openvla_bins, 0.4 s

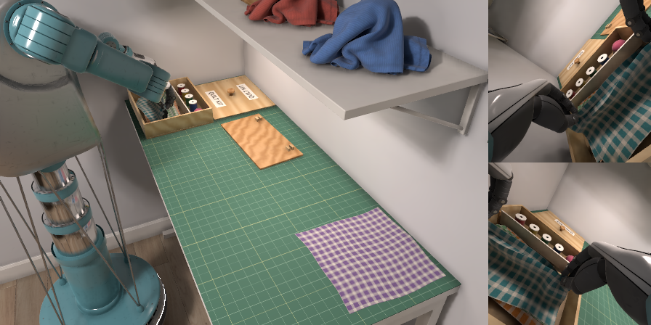R -287 -208 1478, 9 71 69, 91 -35 23, 0, tips 15 41 123, 21 54 125, 4 53 124. L -370 -316 1623, 9 71 69, -91 35 -24, 0, tips 15 -41 123, 21 -54 125, 5 -53 123. Base. Camera 1587, -4 -80 -59

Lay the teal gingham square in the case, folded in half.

142 137 142 130 131 124 0 128 128 128 128 128 128 128 128 128 142 139 144 130 131 123 0 128 128 128 128 128 128 128 128 128 128 128 128
